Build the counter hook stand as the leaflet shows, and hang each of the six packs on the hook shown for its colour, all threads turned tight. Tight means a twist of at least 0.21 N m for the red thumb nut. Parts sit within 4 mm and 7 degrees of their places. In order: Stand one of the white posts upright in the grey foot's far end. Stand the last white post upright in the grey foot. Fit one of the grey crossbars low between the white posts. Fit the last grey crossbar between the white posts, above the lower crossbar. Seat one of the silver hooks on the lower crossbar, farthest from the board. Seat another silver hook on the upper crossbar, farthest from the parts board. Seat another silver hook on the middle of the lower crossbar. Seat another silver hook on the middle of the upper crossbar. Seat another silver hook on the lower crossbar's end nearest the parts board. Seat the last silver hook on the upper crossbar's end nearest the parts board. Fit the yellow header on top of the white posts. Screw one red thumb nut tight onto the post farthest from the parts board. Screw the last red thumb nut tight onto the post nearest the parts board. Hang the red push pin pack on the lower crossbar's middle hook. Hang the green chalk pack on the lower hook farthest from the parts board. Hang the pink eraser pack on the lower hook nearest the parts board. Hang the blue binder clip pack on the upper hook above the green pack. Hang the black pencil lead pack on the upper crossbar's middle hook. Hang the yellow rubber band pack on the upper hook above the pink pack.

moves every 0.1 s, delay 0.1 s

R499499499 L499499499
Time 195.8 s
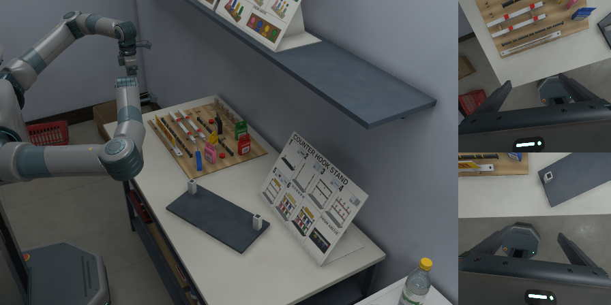C537 R414747586500600500532500405128e423691502 L397736680500600500532500405128e329681730

B502499496
B508495484
B515490468
B522485454
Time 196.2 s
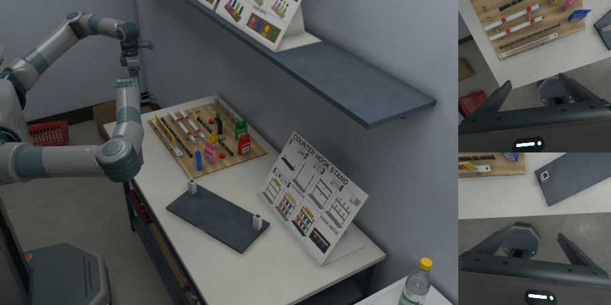C537 R416746582500600499529499404128e423691499 L402736676500600499529499404128e334681729

B528481443
B531478435
B532476430
B532476430
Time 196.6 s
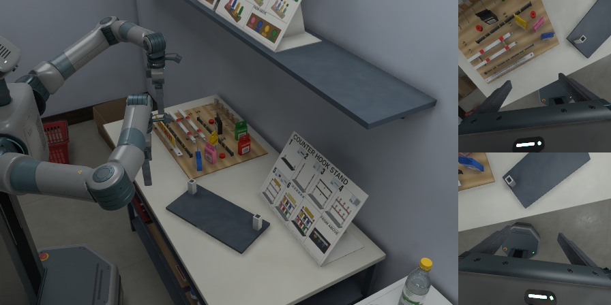C537 R432747548500600500509500400128e420691464 L437736643500600500509500400128e383681708

B531478435
B527481442
B522485453
B515490467
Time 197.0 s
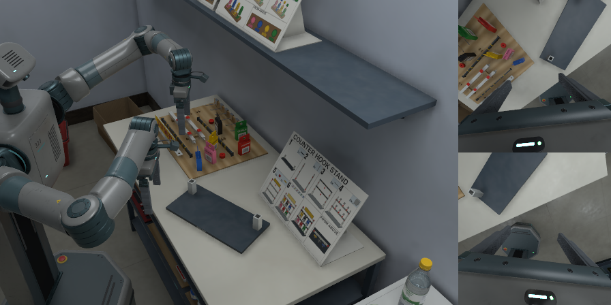C537 R438747520500600500493500400128e414690443 L459736613499600500493500400128e412681689

B508495483
hold
hold
hold
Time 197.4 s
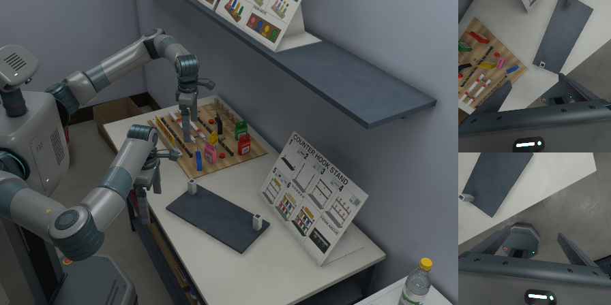C537 R438747512500600500488500401128e410690433 L463736604500600500488500401128e424681679

hold
hold
hold
hold
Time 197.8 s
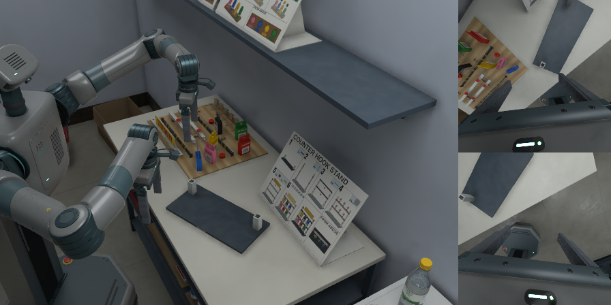C537 R439747513500600500488500401128e410691434 L463736605500600500488500401128e424681679

hold
hold
hold
hold
Le499495499
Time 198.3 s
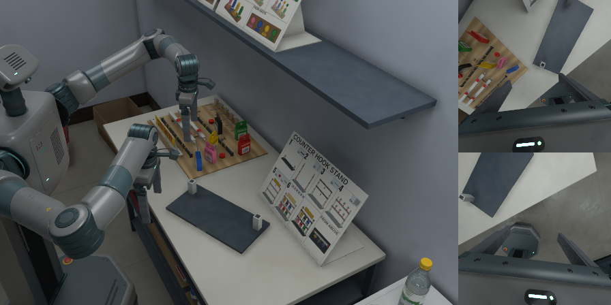C537 R439747513500600500488500401128e410690434 L463736605500600500488500401128e424681679

Le496485498
Le493477497
Le492472495
Le491471494
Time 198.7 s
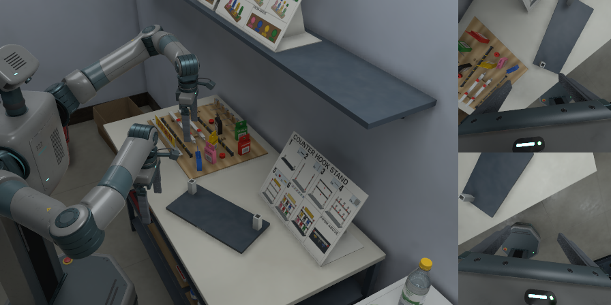C537 R439747513500600500488500401128e410690434 L463736605500600500488500401128e423677679

Le491470493
Le490470492
Le492476493
hold
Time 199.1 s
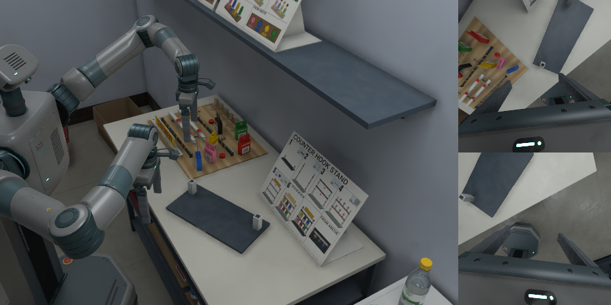C537 R439747513500600500488500401128e410691434 L463736605500600500488500401128e418665677

hold
hold
hold
R493499492 L499499500500487500500
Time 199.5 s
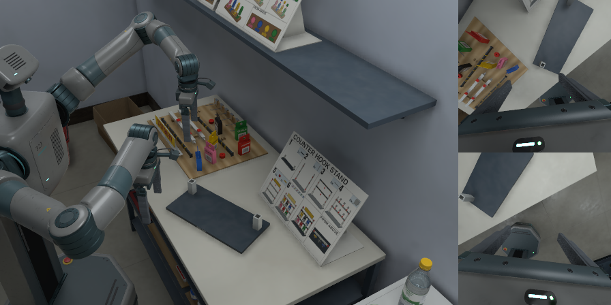C537 R439747513500600500488500401128e410691434 L463736605500600500488500401128e418663677

R486499482 L498499500500471500500e499493496
R477499469 L498499499500453500500
R471499460 L498499499500440500500e496485493
R466499454 L499498499500432500500
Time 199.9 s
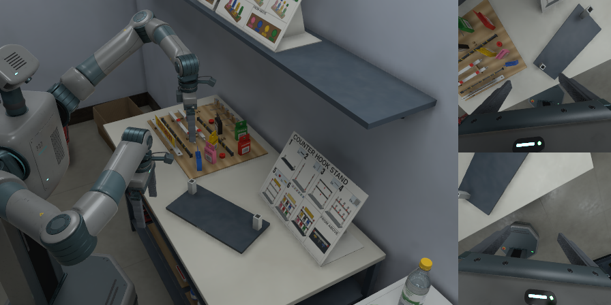C537 R434747507500600500488500401128e407691429 L463736605500600500523500403128e417661676

R465500453 L499499500500429500500e495482490
R465500452 L499499500500428500500
R465500453 L499499500501428500500e494480488
R464499452 L499499500500427500500
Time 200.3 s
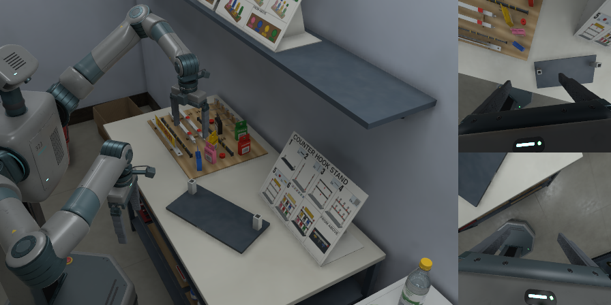C537 R423747491500600500488500401128e393693415 L463736605500600500586500450128e415656674

R464499452e444507466 L499498500500427500500e493478486
R464499452e441506468 L499499500500427500500
R464499453 L499499501501428500500
R464499453 L499499501501428500500
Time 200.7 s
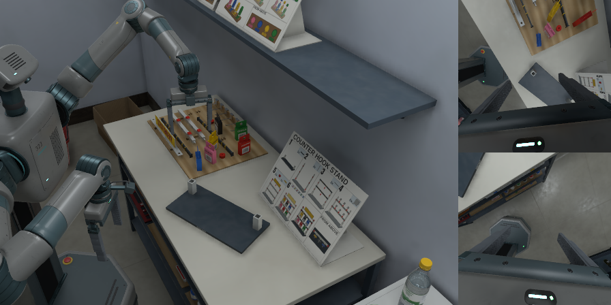C537 R412747475500600500488500401128e374696403 L463736605499600500595501531128e412648670

R465500453 L499499501500428499500e491476480
R465500453 L499499501500428499500
R466499454 L499499501500429499500
R469499460 L499499501500437500500e496489487
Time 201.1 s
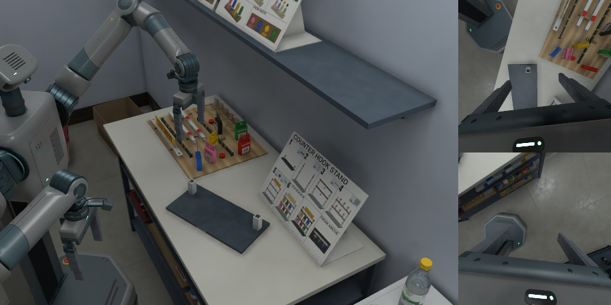C537 R399747457500600501488501401128e347701393 L463736605500600500532500595128e408638663

R475499469 L499500502500448500500e502503500
R485499481 L498503510501466500500e505515514
L496507519501480500500e505521524
L493512531503486501500e503525530
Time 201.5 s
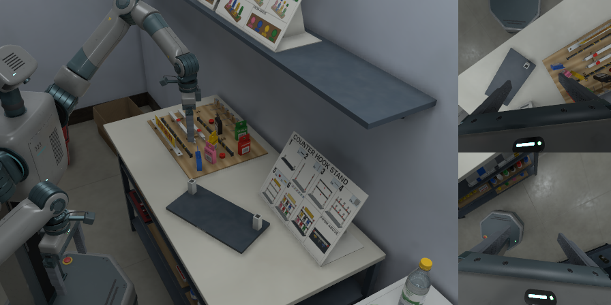C537 R393747448500600500488500401128e335704392 L463737607500600500485500599128e408641665

L490515539505485502500e503528533
L488517543507481503500e503531532
L488517544508479503494e503532530
L488518543509478503500e503533528
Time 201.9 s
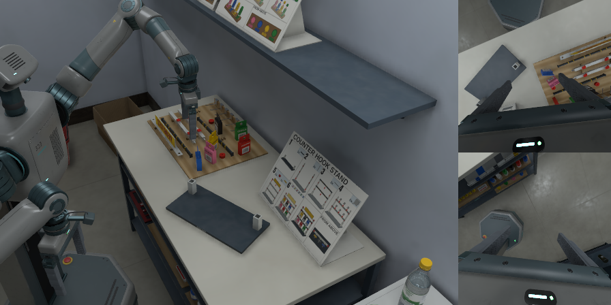C537 R393747448500600500488500401128e335704392 L460741618497600505469494595128e408647674

R499499501 L489517543510478502488e503533527
L489517543510478502500e502534526
L489517543510478501492e501535525
L489517543510478501500e500536524
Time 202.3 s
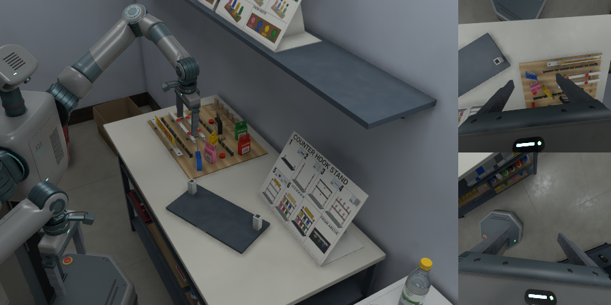C537 R393747448500600500488500401128e335704392 L456748634491598516444482581106e408661686

L490517543511478500493e499537524
L490517543511478499500e498536522
L490518543512479499492e497531519
L491517543512479499500
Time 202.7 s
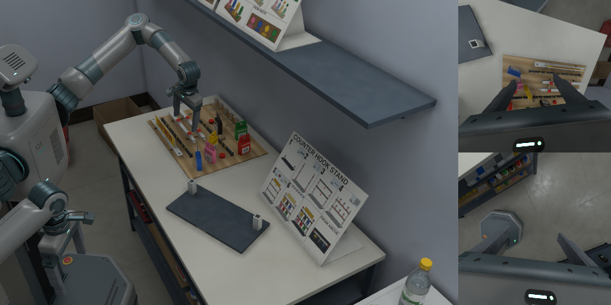C537 R393747448500600500488500401128e335704392 L453753646487596523428475564091e407670692

L491517543512479498493
L491517543512479498500
L491517542512479497492
L491517542513480496500
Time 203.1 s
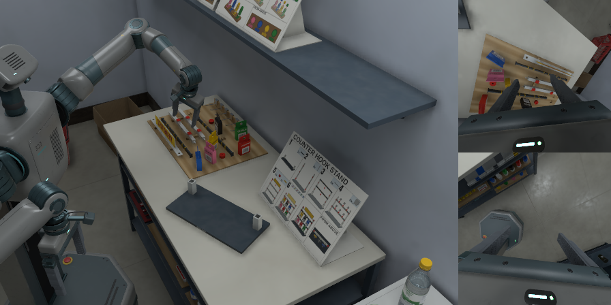C537 R393747448500600500488500401128e335704392 L450760662481592533413469538076e405678698

L491517542513480496492e494518511
L491517542513480496500e494520511
L491518542513480495491
L492518542514481495500
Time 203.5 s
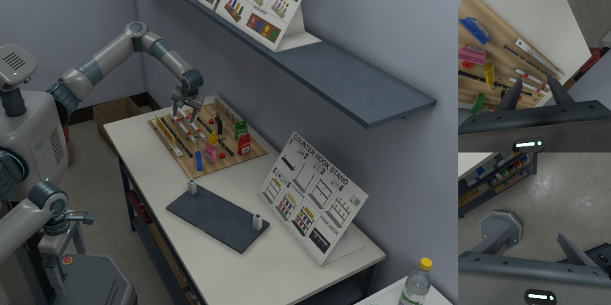C537 R393747448500600500488500401128e335704392 L448765674477589540406469515059e403683701

L492518542514481494491
L491518541514481494500
L491519541515482493490e496521508
L491520540515482493500
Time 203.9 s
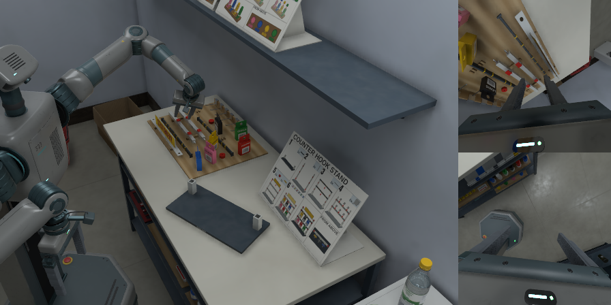C537 R393747448500600500488500401128e335704392 L445772689472582549404476486040e400689705

L491521539515482492496
L490522538515483492500
L490524537515484492500e496522506
L490528533514485492500
